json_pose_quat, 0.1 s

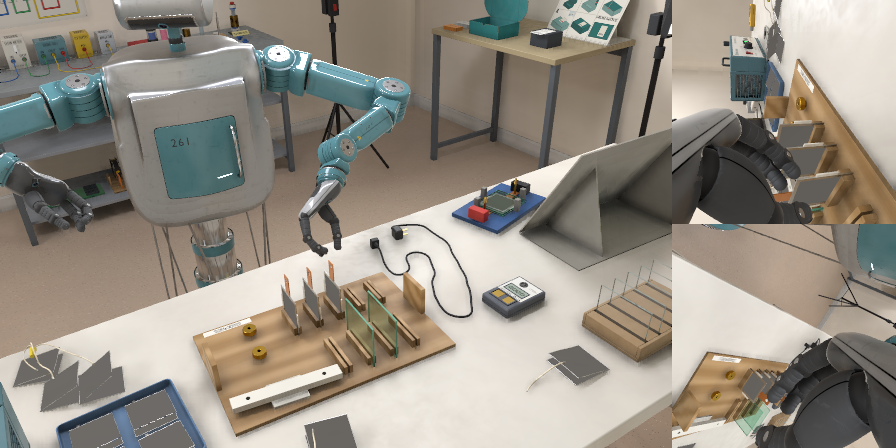R 494 -281 271, 80 42 -43, -59 70 -41, 22, tips 15 29 125, 24 65 125, 6 66 125. L 529 194 111, 66 12 -74, -26 96 -8, 22, tips 15 -28 124, 24 -65 125, 6 -66 125. Base. Camera 1555 -124 785, -82 27 -50, 34 94 -6
{"right": {"position": [0.494, -0.281, 0.271], "rotation": [0.535, -0.390, 0.749, 0.002], "gripper": 0.022, "thumb": [0.015, 0.029, 0.125], "index": [0.024, 0.065, 0.125], "middle": [0.006, 0.066, 0.125]}, "left": {"position": [0.529, 0.194, 0.111], "rotation": [0.359, -0.137, 0.923, 0.012], "gripper": 0.022, "thumb": [0.015, -0.028, 0.124], "index": [0.024, -0.065, 0.125], "middle": [0.006, -0.066, 0.125]}, "base": [0.000, 0.000, 0.000]}

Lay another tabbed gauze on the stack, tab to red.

{"right": {"position": [0.493, -0.281, 0.271], "thumb": [0.015, 0.029, 0.124]}, "left": {"position": [0.536, 0.174, 0.111], "rotation": [0.417, -0.088, 0.904, 0.016], "thumb": [0.015, -0.029, 0.124]}}
